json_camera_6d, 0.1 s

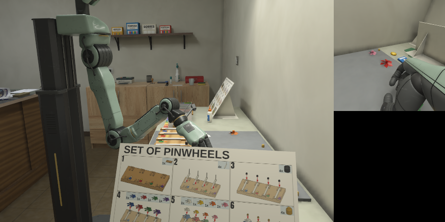R 165 185 1106, 40 87 30, 37 14 -92, 11, tips 22 35 129, 23 78 131, 8 52 89, -13 49 80. Base. Camera 498, -2 -97 -22
{"arm": {"position": [0.165, 0.185, 1.106], "rotation": [0.838, -0.477, 0.265, 0.372, 0.143, -0.917], "gripper": 0.011, "thumb": [0.022, 0.035, 0.129], "index": [0.023, 0.078, 0.131], "middle": [0.008, 0.052, 0.089], "ring": [-0.013, 0.049, 0.080]}, "base": [0.000, 0.000, 0.000]}

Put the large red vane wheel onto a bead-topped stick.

{"arm": {"position": [0.193, 0.194, 1.061], "rotation": [0.835, -0.472, 0.282, 0.384, 0.133, -0.914], "gripper": 0.011, "thumb": [0.022, 0.034, 0.129], "index": [0.023, 0.079, 0.130], "middle": [0.008, 0.052, 0.088], "ring": [-0.013, 0.049, 0.079]}, "base": [0.000, 0.000, 0.000]}
